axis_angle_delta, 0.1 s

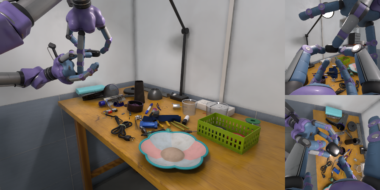R 783 -44 317, 45 37 -81, 49 -86 -12, 68, tips 0 -43 179, 137 0 165, 0 44 179, -140 0 163. L 793 -32 265, 46 -84 27, -72 -18 66, 46, tips 0 37 179, 39 -5 178, 0 -29 176, -27 0 176. Camera 242 -645 351, 80 52 -29, 54 -84 -2

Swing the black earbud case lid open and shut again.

right position: -0.4 -0.5 1.7; rotation: -0.50 0.01 0.86 7.2; gripper: 6.8; thumb: 0.0 0.0 0.0; index: 0.8 0.0 -0.6; middle: 0.0 0.0 0.0; ring: -0.5 0.0 -0.5
left position: 0.0 0.0 0.0; gripper: 3.1; thumb: 0.0 -0.9 -0.3; index: -0.9 1.0 -0.3; middle: 0.0 0.0 0.0; ring: 0.0 0.0 0.0
